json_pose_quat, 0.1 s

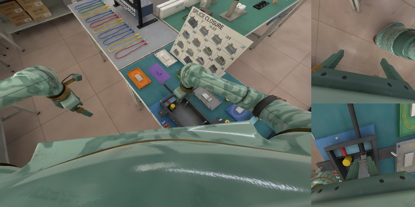R 353 -177 84, 0 0 -100, 51 -86 0, 25. L 331 326 145, 0 -1 -100, -76 -65 1, 110. Base. Camera 104 -6 614, 40 -4 -92, -10 -99 0
{"right": {"position": [0.353, -0.177, 0.084], "rotation": [0.001, 0.965, 0.264, 0.001], "gripper": 0.025}, "left": {"position": [0.331, 0.326, 0.145], "rotation": [0.003, 0.908, -0.420, 0.001], "gripper": 0.110}, "base": [0.000, 0.000, 0.000]}

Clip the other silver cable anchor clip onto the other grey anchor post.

{"right": {"position": [0.354, -0.180, 0.079], "gripper": 0.015}}
